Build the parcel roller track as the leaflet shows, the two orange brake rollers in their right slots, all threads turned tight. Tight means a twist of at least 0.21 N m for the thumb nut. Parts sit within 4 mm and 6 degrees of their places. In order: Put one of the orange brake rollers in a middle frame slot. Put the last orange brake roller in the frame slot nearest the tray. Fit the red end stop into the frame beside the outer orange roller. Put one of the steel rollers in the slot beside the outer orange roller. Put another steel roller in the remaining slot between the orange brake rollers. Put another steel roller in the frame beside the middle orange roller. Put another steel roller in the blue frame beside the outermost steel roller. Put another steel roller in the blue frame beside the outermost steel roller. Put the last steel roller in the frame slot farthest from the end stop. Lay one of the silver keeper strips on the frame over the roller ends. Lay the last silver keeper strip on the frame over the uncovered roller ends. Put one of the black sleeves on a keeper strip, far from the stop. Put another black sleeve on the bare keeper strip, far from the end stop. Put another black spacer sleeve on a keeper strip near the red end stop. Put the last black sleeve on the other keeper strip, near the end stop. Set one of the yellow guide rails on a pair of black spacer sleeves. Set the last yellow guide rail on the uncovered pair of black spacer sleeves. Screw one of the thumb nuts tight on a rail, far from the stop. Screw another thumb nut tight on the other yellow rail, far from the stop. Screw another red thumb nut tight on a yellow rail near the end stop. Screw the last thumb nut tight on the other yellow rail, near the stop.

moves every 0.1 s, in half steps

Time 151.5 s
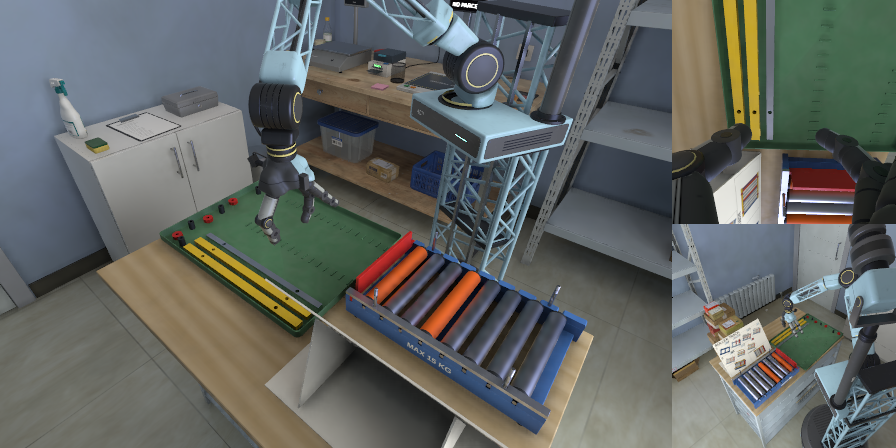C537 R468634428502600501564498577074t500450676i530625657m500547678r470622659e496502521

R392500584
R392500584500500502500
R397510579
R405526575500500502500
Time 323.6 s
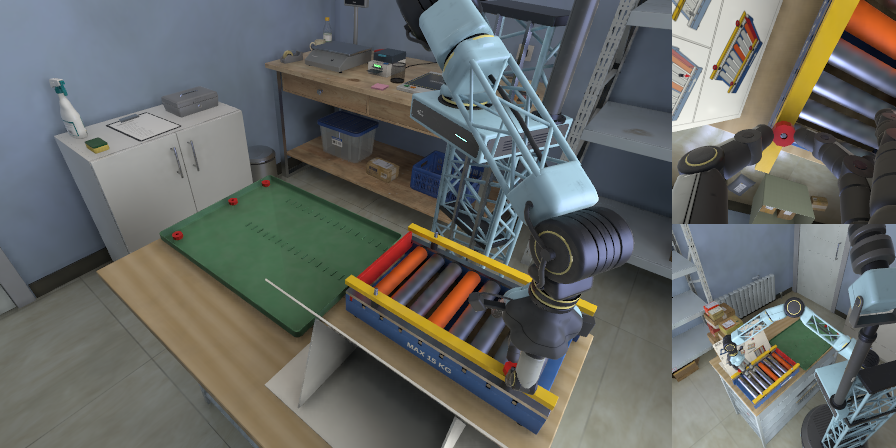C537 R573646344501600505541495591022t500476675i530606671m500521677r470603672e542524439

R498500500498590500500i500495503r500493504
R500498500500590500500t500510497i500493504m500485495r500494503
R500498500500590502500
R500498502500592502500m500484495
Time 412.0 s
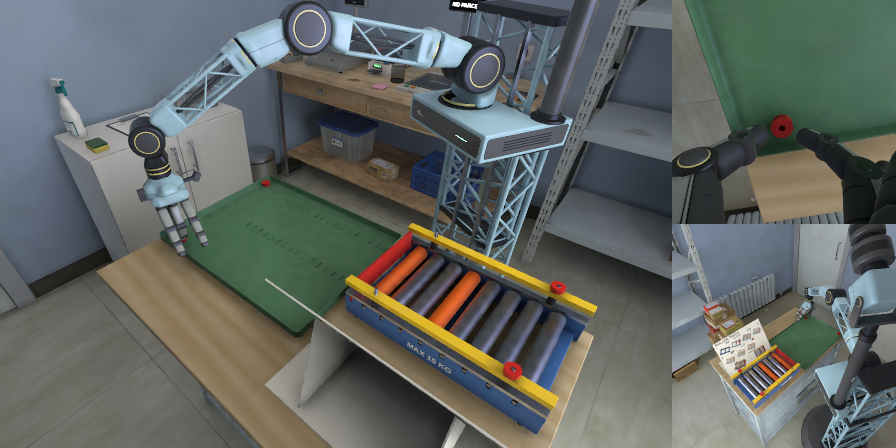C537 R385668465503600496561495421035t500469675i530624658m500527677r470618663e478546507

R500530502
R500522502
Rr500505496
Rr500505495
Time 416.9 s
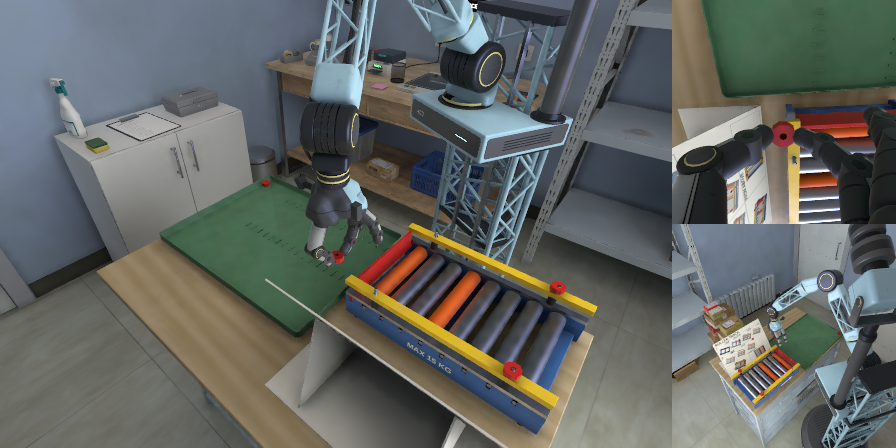C537 R501633400504600504568495573021t500476675i530596676m500520677r470595676e521491485

R589512450500462500500
R565522465498472500500
R538530479498484500500
R517528492500494498500
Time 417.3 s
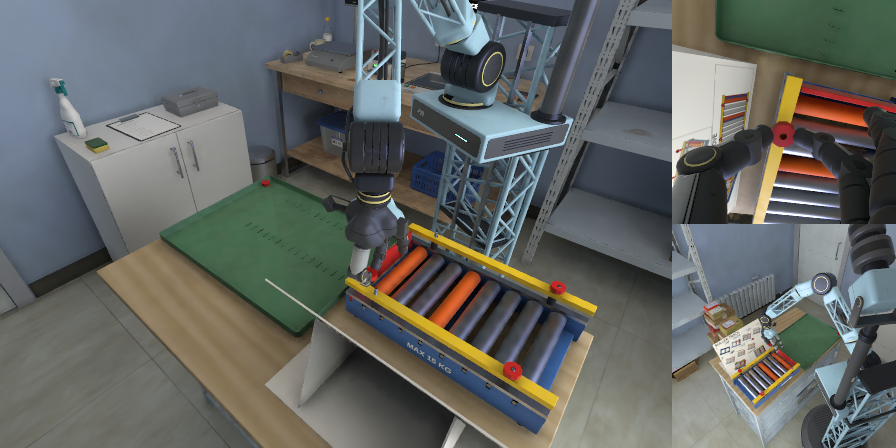C537 R516638392503600504550495586021t500476675i530596676m500520677r470595676e524495477

R507514498500498498500
hold
hold
hold
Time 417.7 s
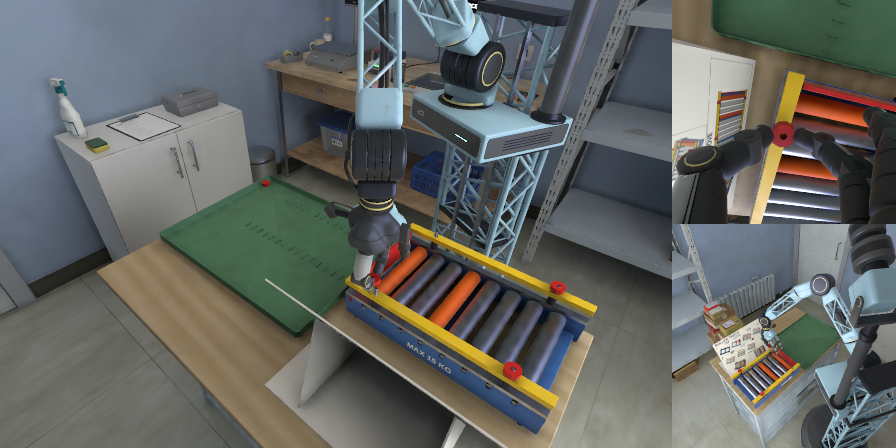C537 R517640391503600505549494587021t500476675i530596676m500520677r470595676e523496476

R502502500498500501500
R504506501
R506510500498500500500
R507514498
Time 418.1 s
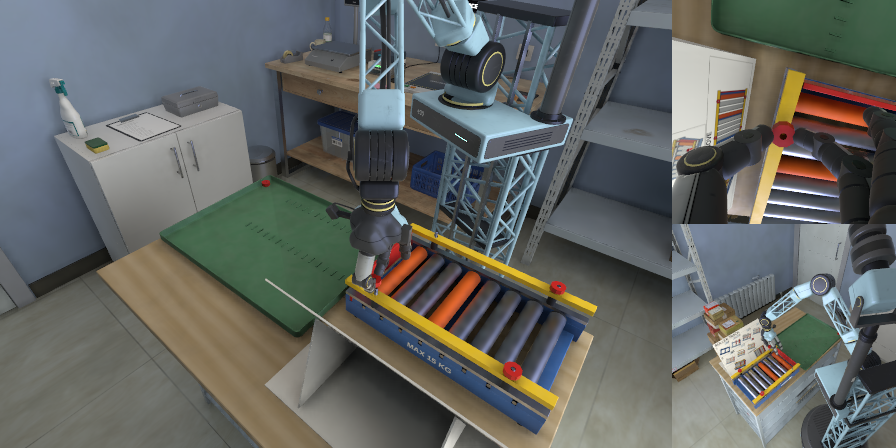C537 R517641391503600504549496587021t500476675i530596676m500520677r470595676e524496476

R507512498e507502489
R506510500e509502490
R502508500e503502495
R498506501e499504498
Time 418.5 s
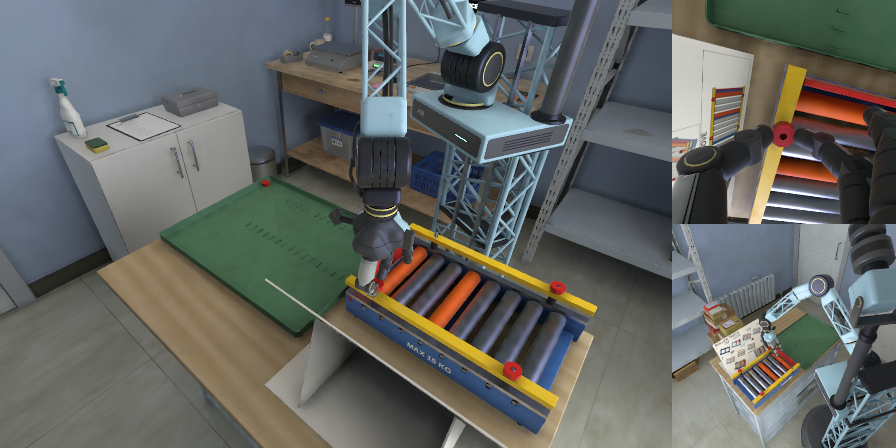C537 R519644391503600503549495587021t500476675i530596676m500520677r470595676e524497474

Re498502500
R500500500
hold
hold
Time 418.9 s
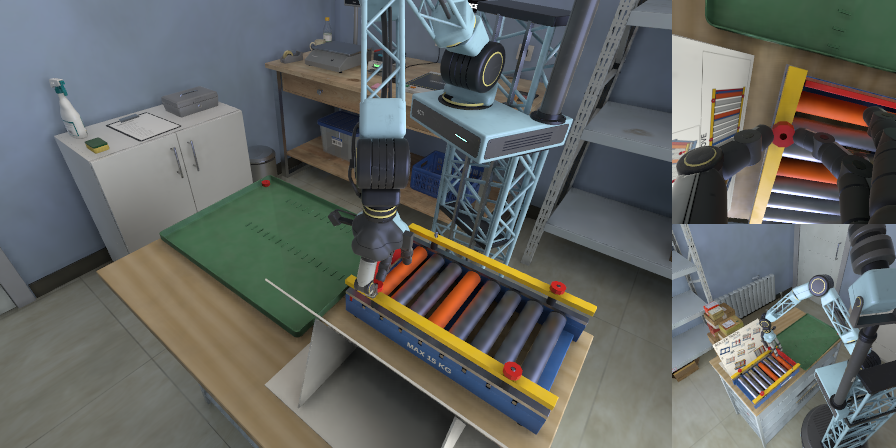C537 R518644391503600503549495587021t500476675i530596676m500520677r470595676e524497474

R500504500
R500508500
R500510500
R500508502500506500500t500525490i500499500m500464483
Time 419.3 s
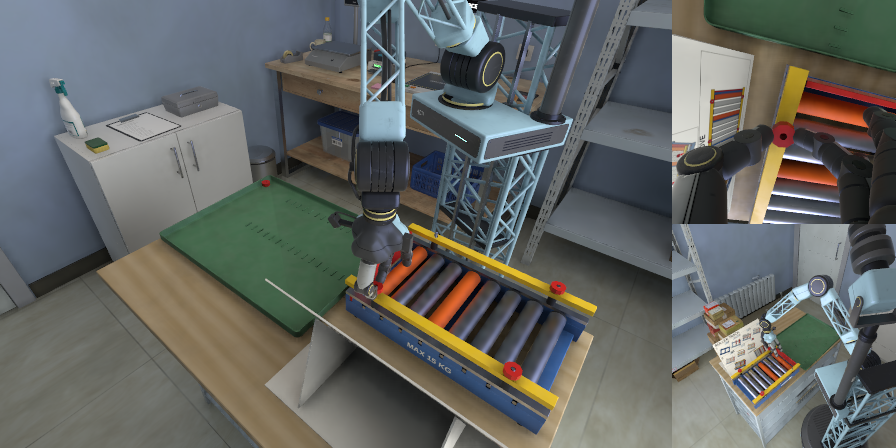C537 R518646391503600503549495587021t500476675i530596676m500520677r470595676e524498473

R500504502500542500500t500523491m500467485
R498500501500580502500t500520492i500499500m500471487
R499500504498600501500t500519493m500472488
R499500504498606500500t500517494m500474490
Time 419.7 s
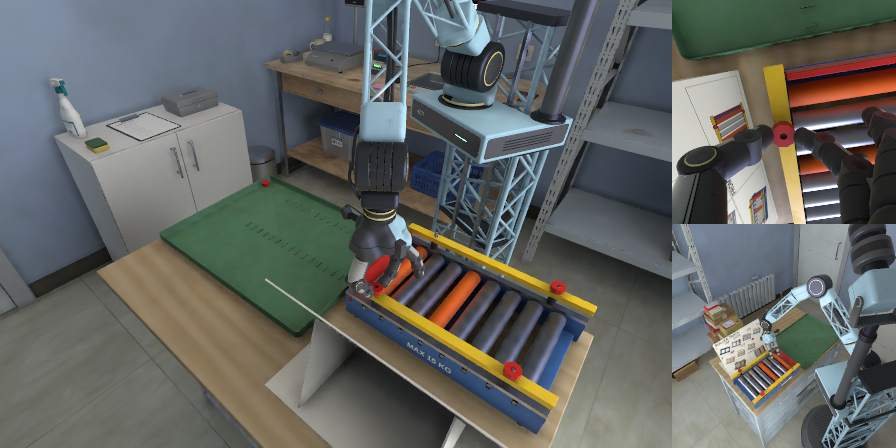C537 R519646391504600502579496561021t500476675i530594676m500521677r470595676e529495471

R499500504498606500500m500475490
R499500504500606500500t500516494m500476490
R500500502500606500500m500476490e553482476
R500500502498602500500t500515494m500477491
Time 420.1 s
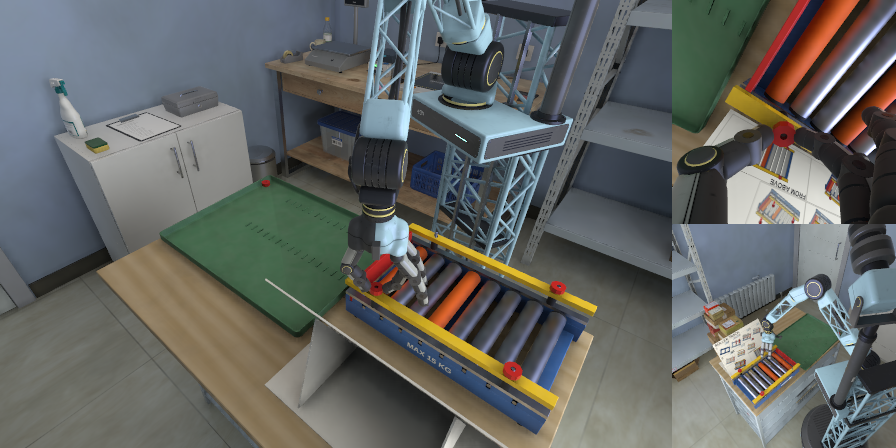C537 R519646391504600497597496476021t500476675i530594676m500521677r470595676e539491467

R501500502498600500500t500515495m500478492
R500500502500600500500t500514495
R500500502500600500500
R502500500500600502500m500479492e567494470
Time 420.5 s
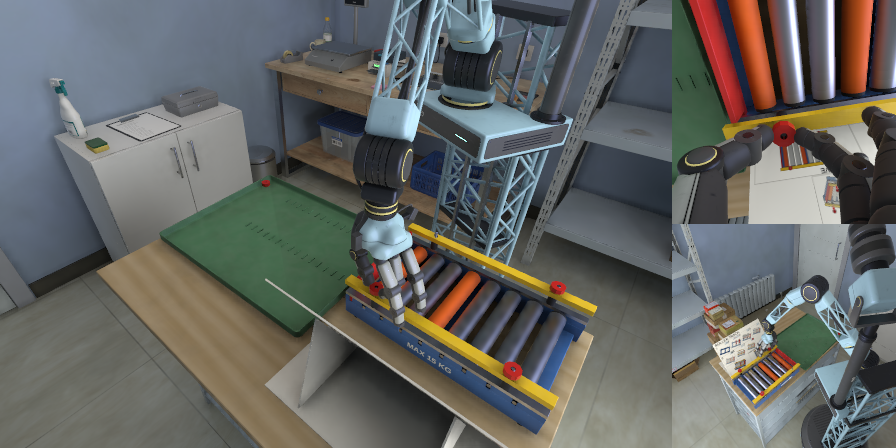C537 R518646391501600494553495415022t500476675i530594676m500521678r470595676e550489463

R502500500500600502500
R500500500500600500500
R500500500498600500500t500512495m500480492
R500500500500600500500t500512496e567510465
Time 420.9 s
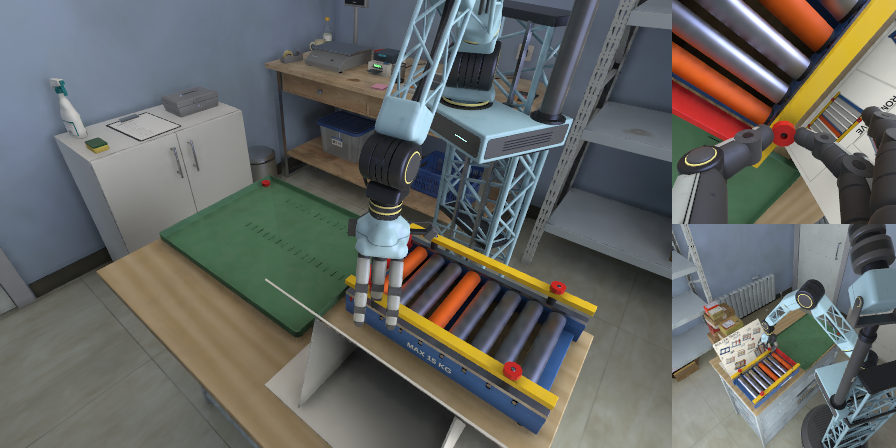C537 R519646391497600495480494402022t500476675i530594676m500521678r470595676e563489457

R500500500500600500500
R500500500500600502500
R498500500500598502500
R498500500500598502500
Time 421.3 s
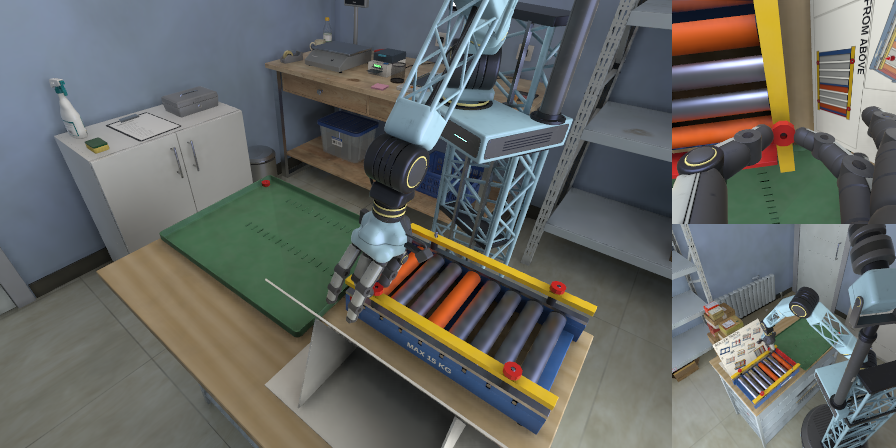C537 R519646391494600498418494443022t500476675i530594676m500521678r470595676e576492449

R498500500500598500500e558526467
R498500500498596500500
R498500500498594501500
R498500501500594502500
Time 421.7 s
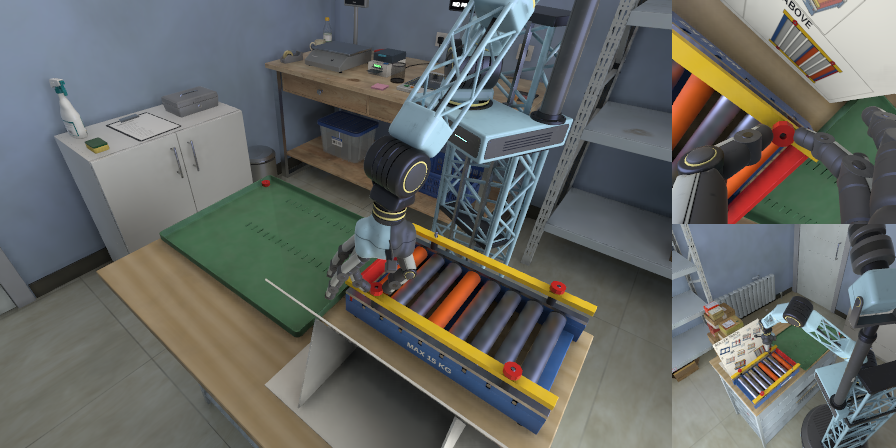C537 R519646391494600501400494504022t500476675i530594676m500521677r470595676e587497443

R496500499500596500500
R496500499500596500500m500482493e540536471
R496500501500596502500
R498500501498596501500
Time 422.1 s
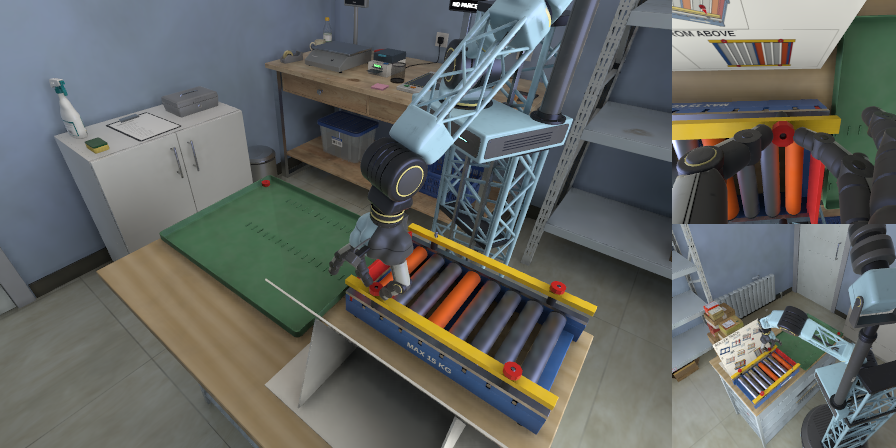C537 R519646391497600505435494576022t500475675i530594676m500521678r470595676e596505437

R496500501498596500500e528534478
R496500501498594500500
R498500501500594500500
R497500503500594500500
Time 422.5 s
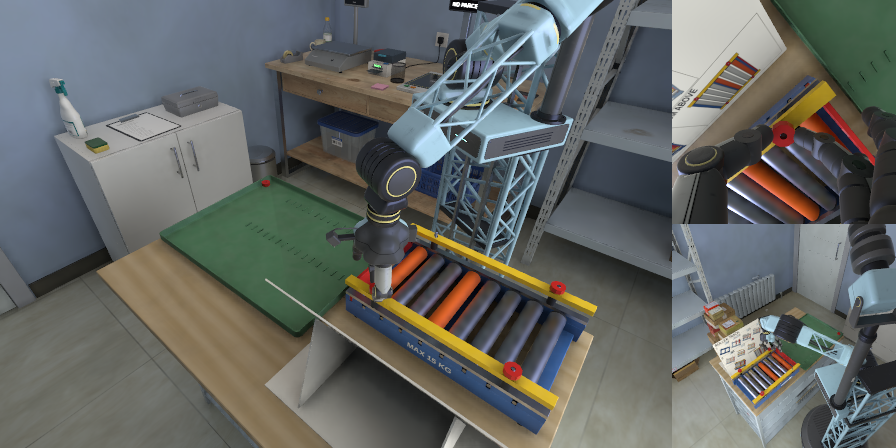C537 R519646391501600505502495600022t500476675i530594676m500521678r470595676e602511433

R495500503500592500500e520530485
R497500503500572500500
R497500503500534500500
hold
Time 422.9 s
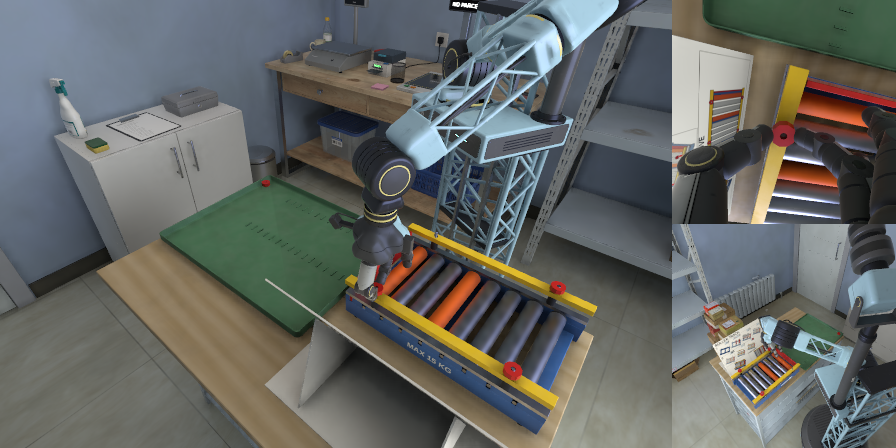C537 R519646391503600504550495586022t500476675i530594676m500521678r470595676e605516431

hold
Rt500509497m500487496
R497500503500500500500t500503499m500495499
Rt500499500m500501500
R497500503
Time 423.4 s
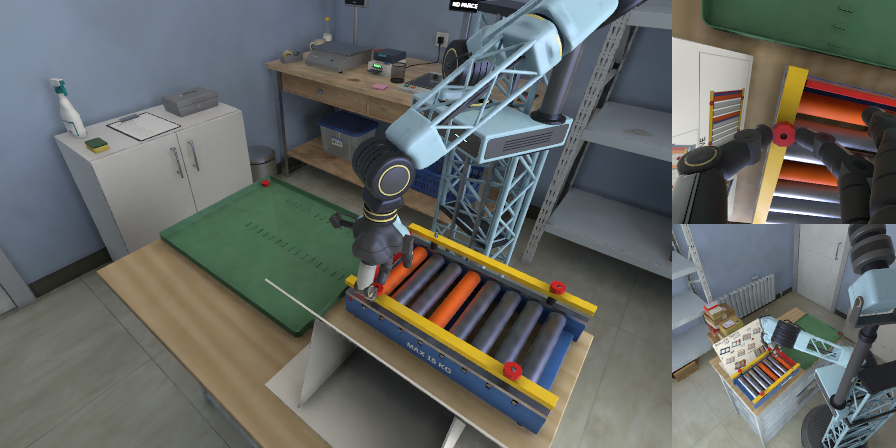C537 R519646391503600503551496586024t500475675i530594676m500522678r470595676e605516431

Rt500499500
Rt500499500m500500499
Rt500497500m500502500
Rt500496500m500503500
Rt500497500
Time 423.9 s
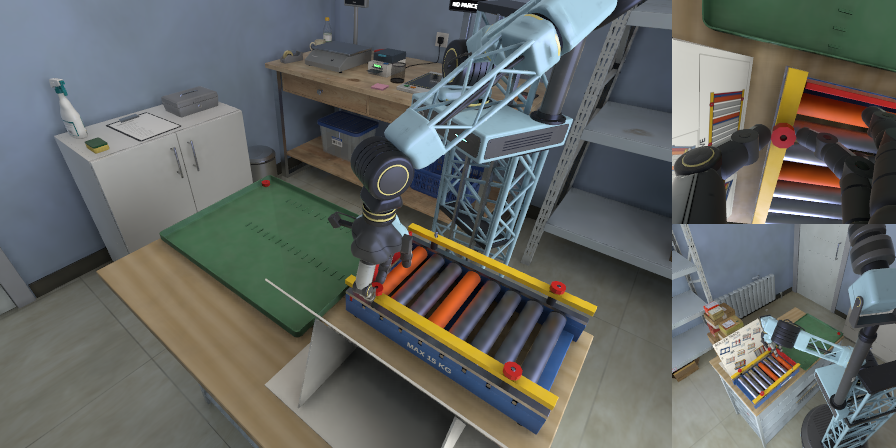C537 R518646391503600504551495586029t500472676i530594676m500525678r470595676e605516431

Rt500499500i500514493m500502500r500513493
R500498500500492500500i500517491r500520489
R500496500500458502500i500517490m500501500
R502494499501424502500i500516489r500514490e495480511
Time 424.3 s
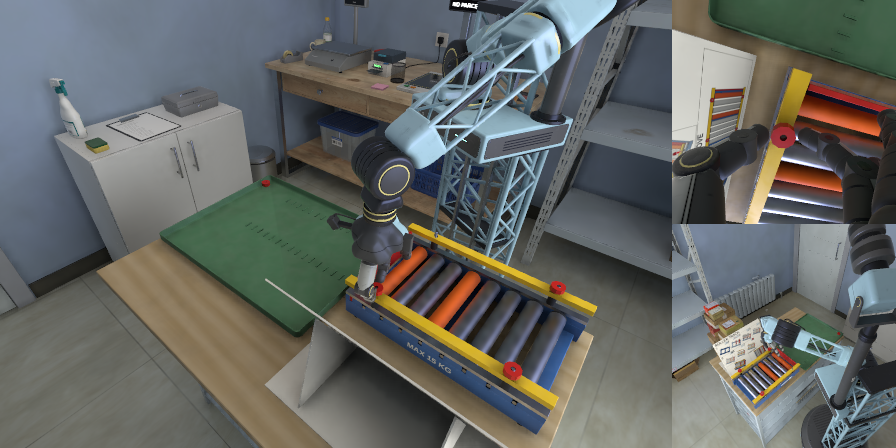C537 R518646391502600504538496592033t500471676i530610668m500527678r470612667e604514432

R502494499501408502500i500514490m500501500r500512491
R502498499502406500500i500510492
R500500502502408500500r500506495
R498498501502410500500i500502498e479470517
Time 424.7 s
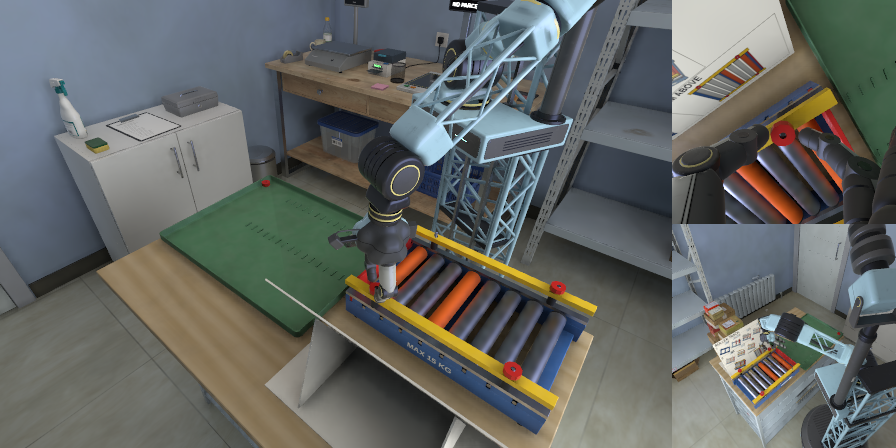C537 R518646391498600505470494595033t500471676i530622660m500527678r470624658e600508435

R502498500500410500500t500499500i500504496
R501500502500408500500
R500500502500406500500
R500498502502404500500e465468526
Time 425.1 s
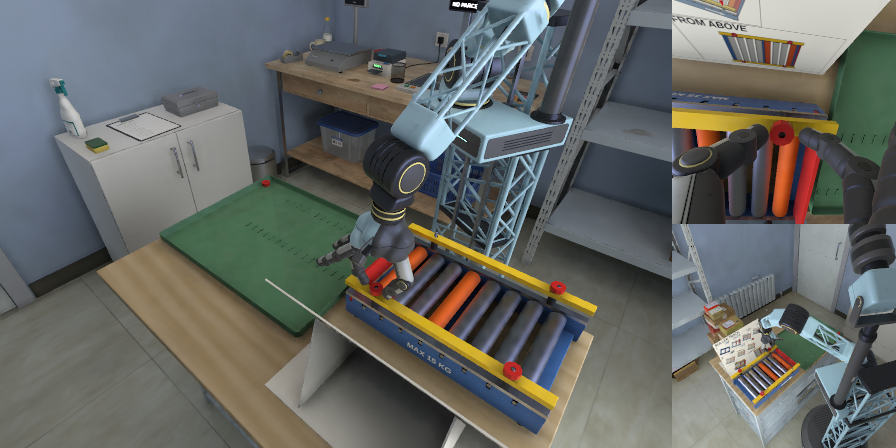C537 R518646391495600503415494553034t500470676i530622660m500527678r470624657e593500440

R500498500502404500500
R500496500500406500500
R500490502500406500500
R499486504500404500500e454468534
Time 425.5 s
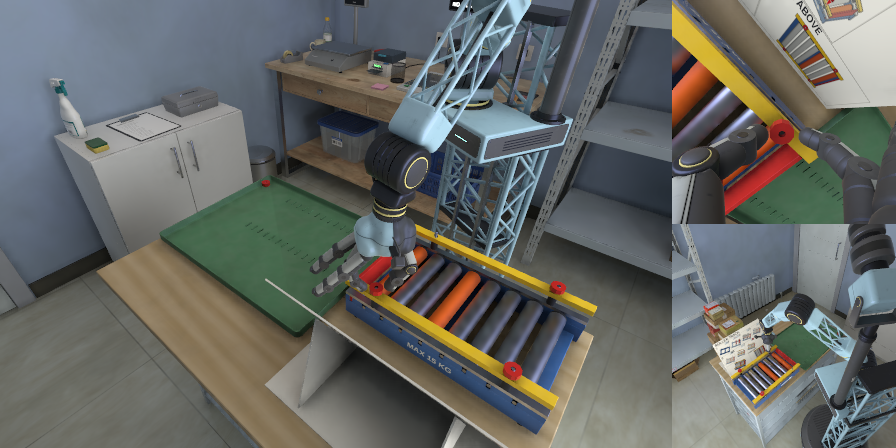C537 R518645391493600499402493483034t500470676i530622660m500527678r470624657e583494447

R501490502502404500500
R501498502502406500500
R498500500500406498500
R498498501500406498500
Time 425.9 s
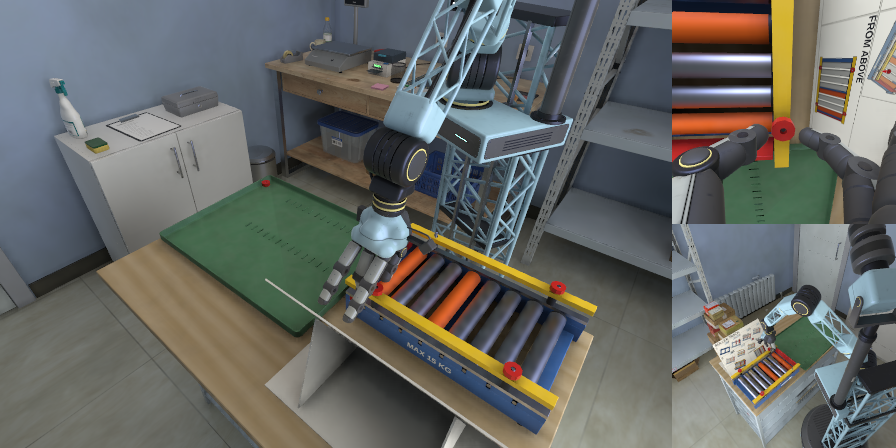C537 R519644391495600496439494421034t500470676i530622660m500527678r470624657e572489453

R498498501502404500500i500505496
R500500502502402500500
R500502500502402499500i500503497e442498525
R498508501500402498500
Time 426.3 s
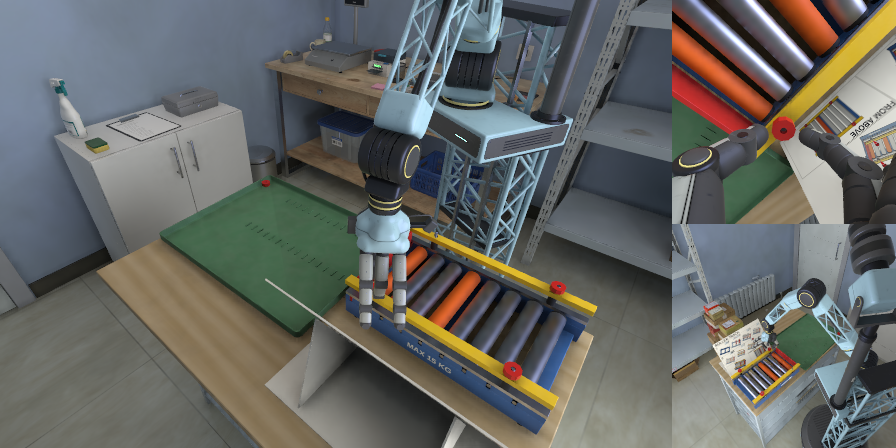C537 R518644391498600495508495400034t500470676i530625656m500527678r470624657e559487459

R500514502500400498500i500499501
R498510500500398498500
R498504500502398500500e450510520
R500500500502396500500
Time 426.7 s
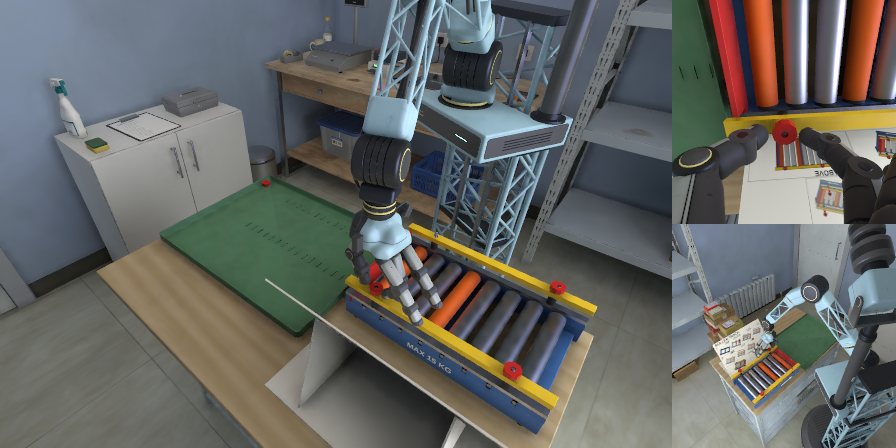C537 R518646391502600496576496435034t500470676i530625657m500527678r470624657e546489464

R502498500500396498500
R498500500500396498500e452514519
R498500500502396500500
R502500499502396500500
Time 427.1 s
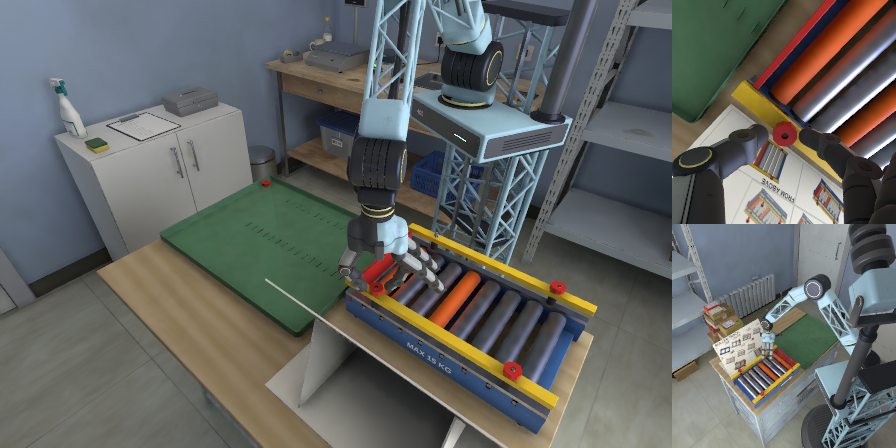C537 R518645391504600500599496509034t500470676i530624657m500527678r470624657e536492468

R500500500500396500500
R498502501500396498500
R500500498502398500500
R502500499502422500500t500503500m500497500e480512507
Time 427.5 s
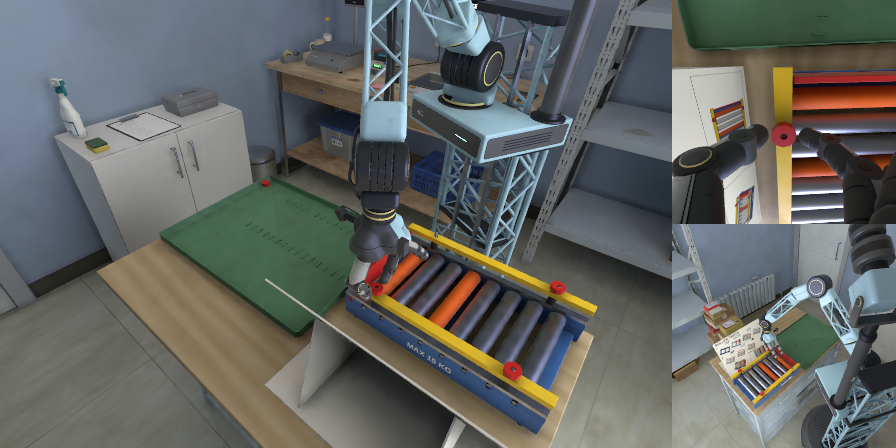C537 R518645391502600504563496578034t500470676i530624657m500527678r470624657e527496472

R502500500500462500500t500504500m500495500
Rt500504500
R500498500t500504500m500496500
Rt500502500m500496499
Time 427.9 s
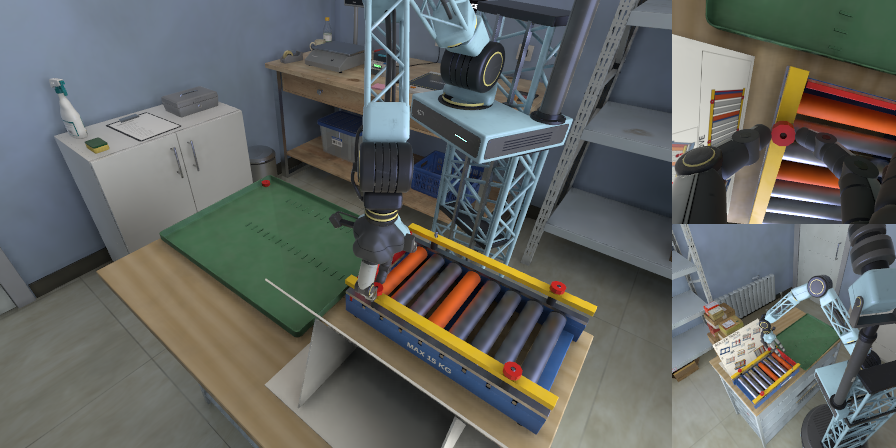C537 R518645391501600504549496587027t500473676i530624657m500523678r470624657e526497472

Rt500509497i500496503m500486495r500495504
Rt500515495i500493506m500476491r500493506
Ri500493506m500477491r500492506
Ri500492506m500479492r500492506
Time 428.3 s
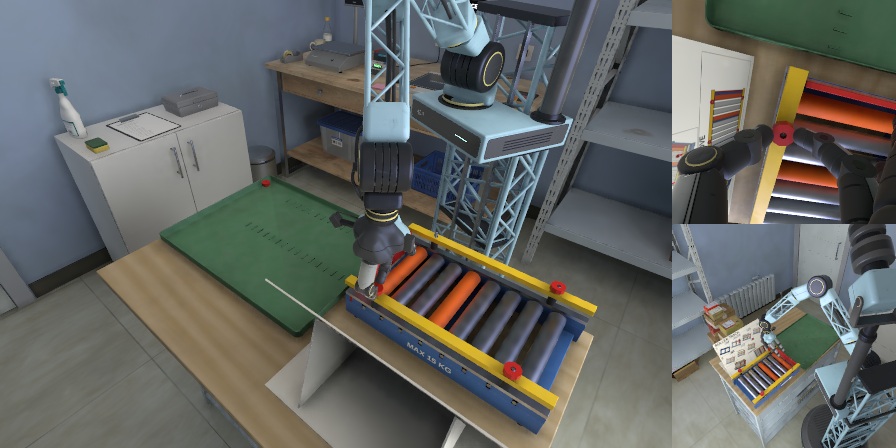C537 R518645391502600504549496587021t500476675i530618663m500520677r470617663e526497472

Rt500512496i500492506m500481493r500492506
Rt500510497i500492506m500483494r500492505
Rt500509497i500492505m500485495r500492505
Ri500492505m500486495r500492505
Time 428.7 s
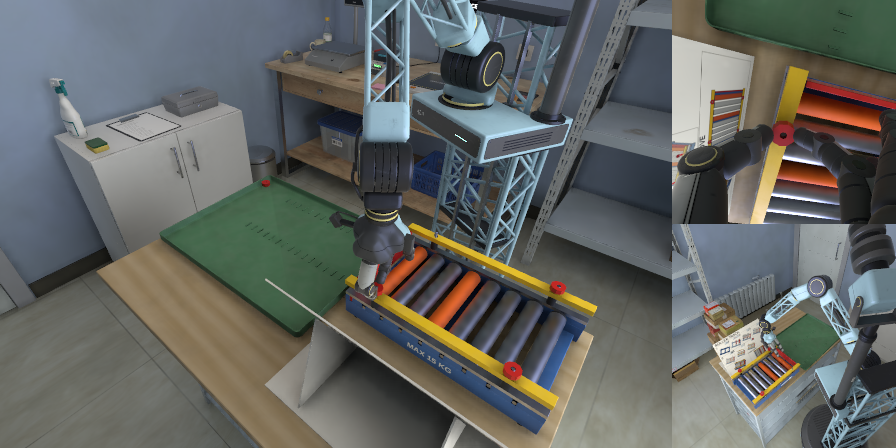C537 R518645391502600504549496587022t500476675i530609669m500521678r470608669e526497472

R500500500500524500500t500508498i500494504m500487496r500492505
R500500500500566500500t500507498i500493504m500488496r500492504
R500500500498596500500i500495502r500491504
R500500502498604500500t500506498i500498501m500489496r500493503
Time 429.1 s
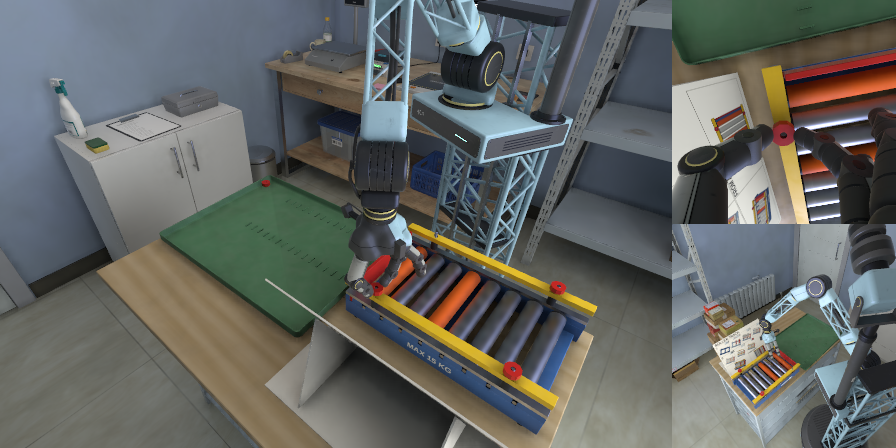C537 R518645391503600503581496559022t500476675i530600674m500521678r470599674e530495471

R498500501498604500500i500498501
R498500501500604500500i500496502m500490497e546482481
R500500502500606500500i500497501r500499501
R500500500498606500500i500498501m500489496
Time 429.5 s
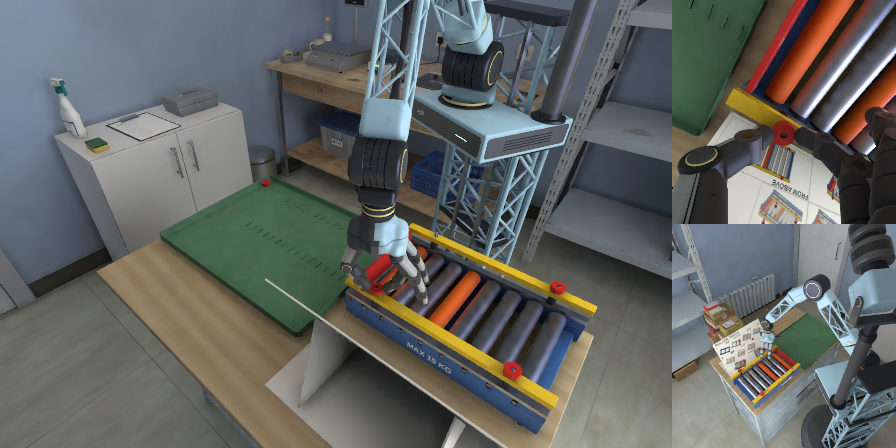C537 R519645391504600498596495473022t500476675i530597675m500521678r470595676e539491467

R500500502498604501500i500498501
R500500502500602500500
R500500500500600500500
R498500501500600500500t500506498i500499500m500488496e560492474
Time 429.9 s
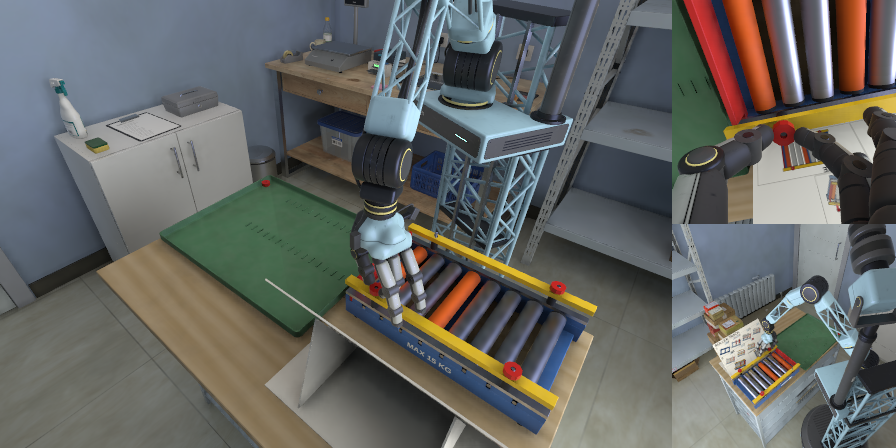C537 R519646391502600495549495413022t500476675i530596676m500522678r470594676e549489463

R500498502500600502500t500507498m500487496
R500500500500600502500i500499500
R498500501498598500500
R498500501498598500500
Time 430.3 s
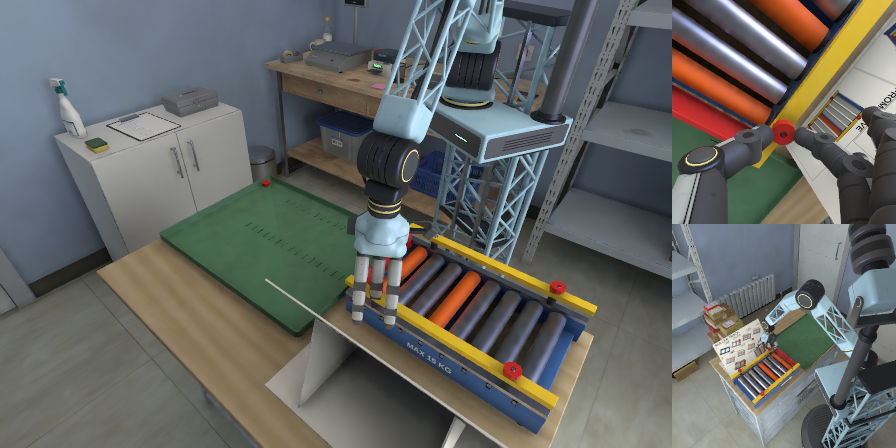C537 R519645391498600494476494403022t500476675i530594676m500521678r470594676e562488457

R500500502500600500500m500489496
R500500502500600500500t500506498m500490497
R500500502500598502500m500491497e568518466
R500500502500596502500t500505498
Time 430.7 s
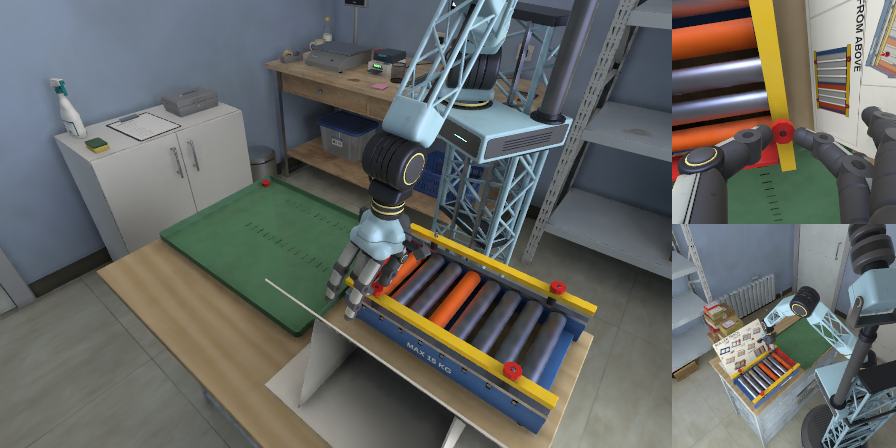C537 R519645391494600497416493446022t500476676i530594676m500520678r470594676e575491451

R500502500500594500500m500492497
R498502500500594500500
R500500500500596500500t500506498e558530467
R500500500500596502500t500509497m500491497
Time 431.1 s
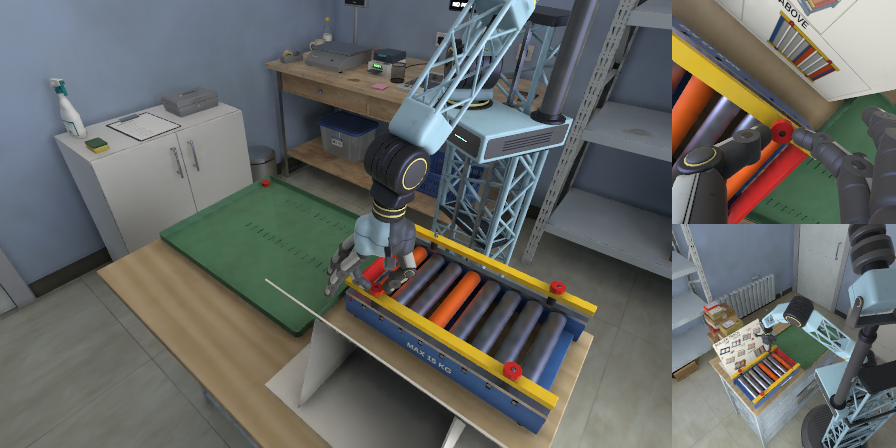C537 R518645391494600501401494516022t500475676i530594676m500519677r470594676e587496444

R500502500500594502500t500510497m500489497
R498502500498594500500
R498502500498596500500t500507498i500501499m500493498r500501499e540538471
R498502500500594500500t500504499i500505498m500496499r500505498
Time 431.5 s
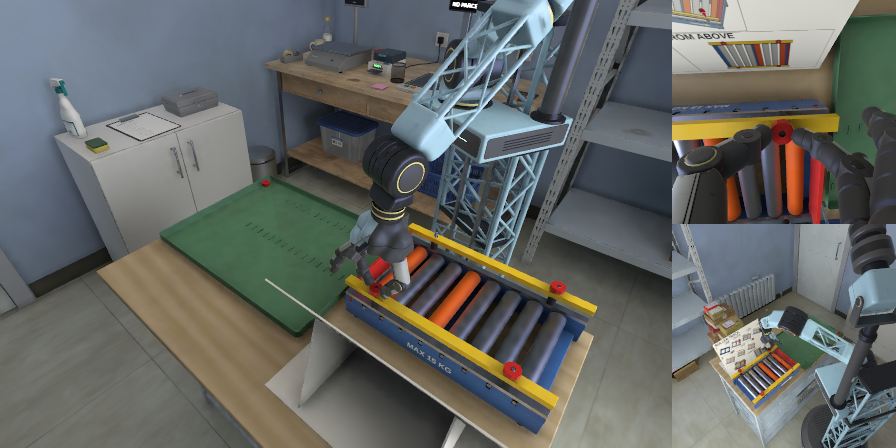C537 R519645391496600504437494577021t500475676i530595676m500519677r470595676e596503438

R498502500500592500500i500508496r500508496
R498502500498592500500t500505499i500509496r500509496
R498502501498592500500e526536480
R498502500500590500500i500504498r500504498
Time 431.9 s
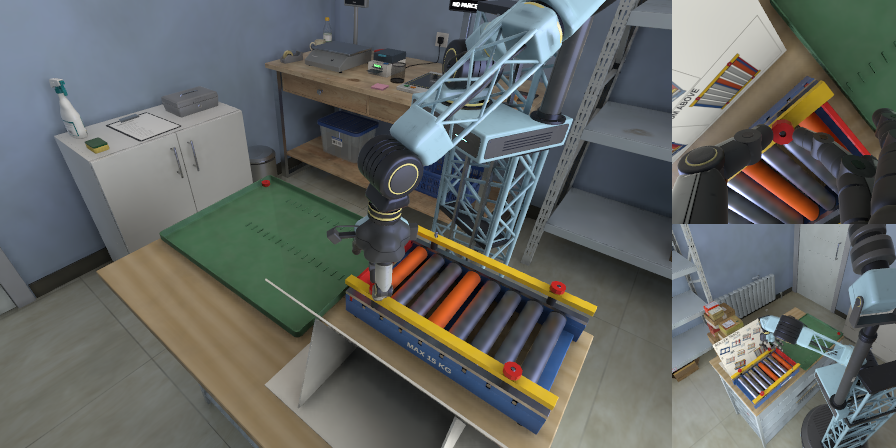C537 R519645391499600505501495600021t500476676i530604672m500520678r470604672e603511434

R498504500500590500500r500501499
R498502501500588500500i500499500
R498502501500556500500i500498501m500494498r500498501
R498504501500520500500i500498501
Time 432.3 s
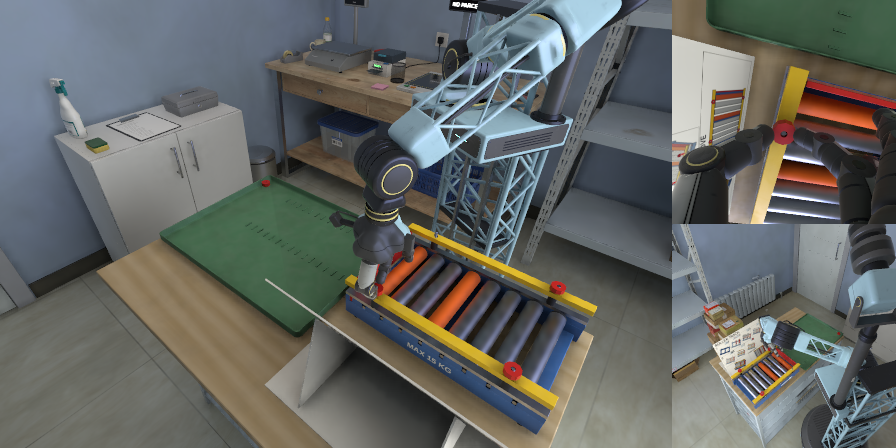C537 R518645391502600505550495586021t500477675i530603672m500521678r470604672e606516431

Rt500503499
Ri500501499m500495499r500501499
Rt500502499i500502499m500496499
Rt500501500i500501500m500498500r500501500
Rt500499500i500499501m500500499r500499501
Ri500498501m500501500r500499501
Rt500499500
Rt500498500m500501500
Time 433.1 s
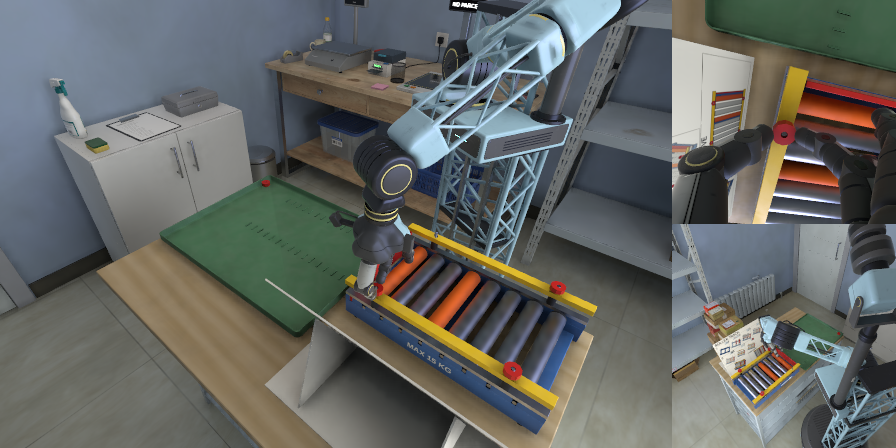C537 R518645391502600504550495586024t500476675i530603672m500523678r470604672e606516431

Rt500497500m500503500
Rt500495500m500505500
Rt500495500
Rt500497500i500507496m500502500r500507496
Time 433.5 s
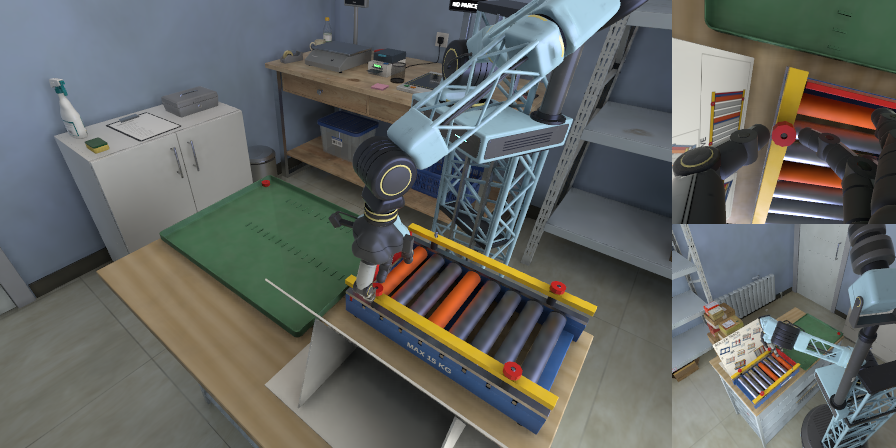C537 R518646391502600504550495586033t500471676i530603672m500527678r470604672e606516431

R500500500500496500500t500499500i500514491r500514491
R502498500500466500500i500516489r500515490e499492504
R502498500500428500500i500514490r500512491
R502498500500410500500i500509493r500508493
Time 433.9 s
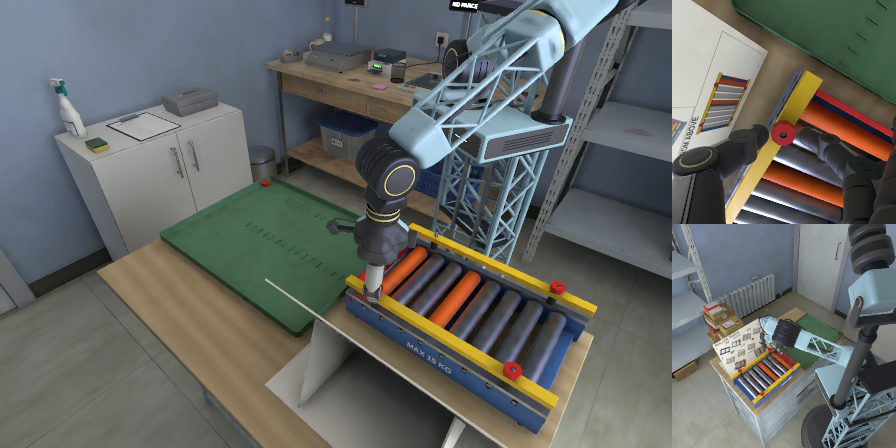C537 R518646391500600505517495598034t500470676i530621660m500527678r470620661e605514432

R498498501502408500500i500505496r500505495e482470516
R500498500502408500500i500502498r500504496
R502500499500410500500
R501500502500410500500
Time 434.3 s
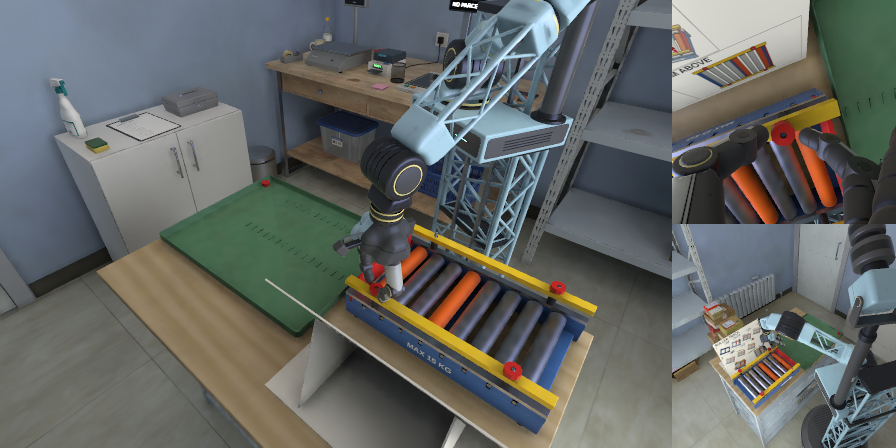C537 R518646391496600504449495586034t500470676i530622660m500527678r470621661e599507436

R500498502502408500500i500503497e474468522
R502498500502406500500i500505496
R501500502502404500500r500505496
R500498502500404500500i500503497e460466527
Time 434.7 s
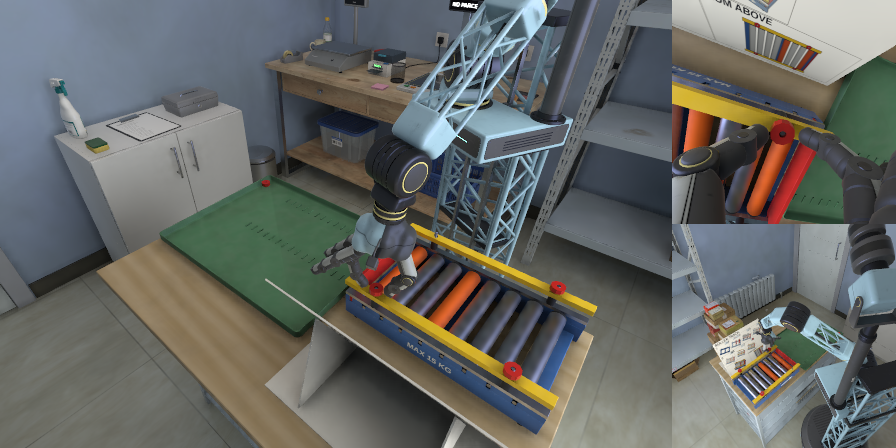C537 R518646391494600502405493531034t500470676i530625657m500527678r470623659e592500441

R500496502500406500500
R501492502502406500500r500501499
R500486502502406500500
R500488502500406498500
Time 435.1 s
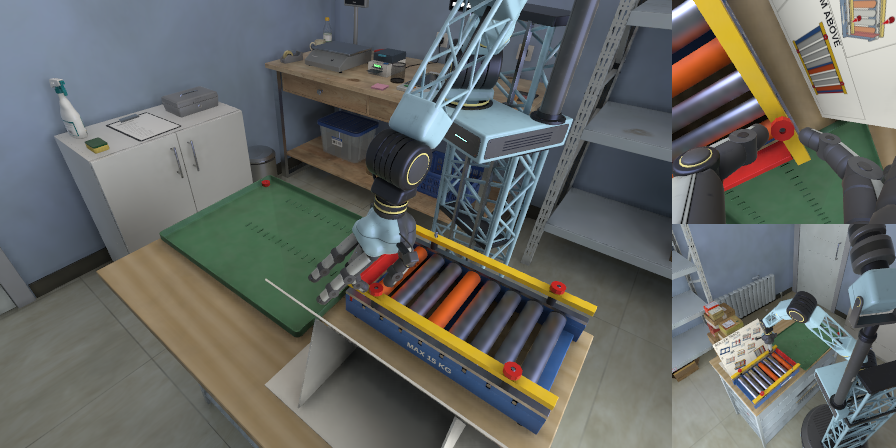C537 R518644391493600498409493460034t500470676i530625656m500527678r470625657e582492448

R500496502500404498500
R498500501502404499500e446484528
R500500500502406500500
R500500500500406500500
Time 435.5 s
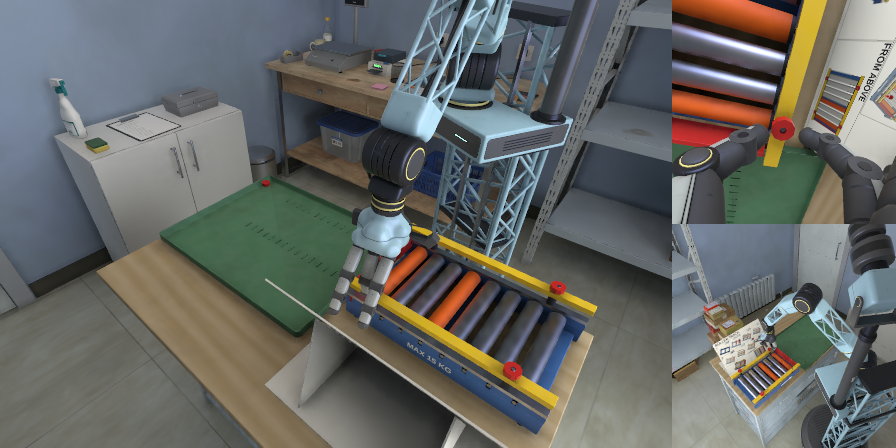C537 R519644391496600495459494409034t500470676i530625656m500527678r470625657e570488454

R498500501500404498500
R497500503502402499500
R500506502502400499500e443502523
R500512500500400498500
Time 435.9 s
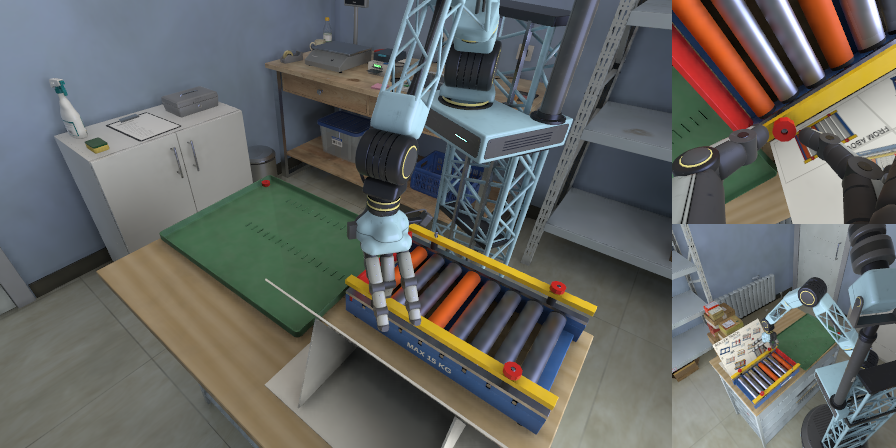C537 R519644391500600495533495406034t500470676i530625656m500527678r470625657e557487460

R498512500500400498500
R498506500500398500500
R500500500500396500500
R500498500502396500500e452512519
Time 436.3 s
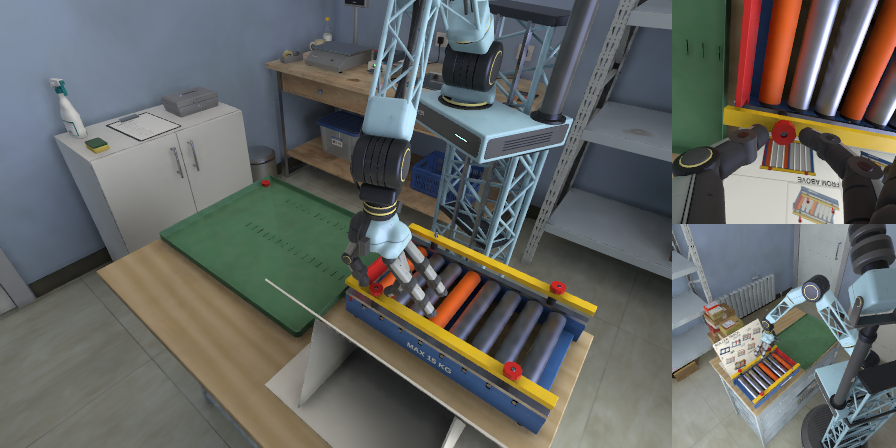C537 R518645391503600497590496457034t500470676i530625656m500527678r470625657e545490465

R498500500502396499500
R500502500502396499500e455516515
R500500500500396500500
R500500500500396500500
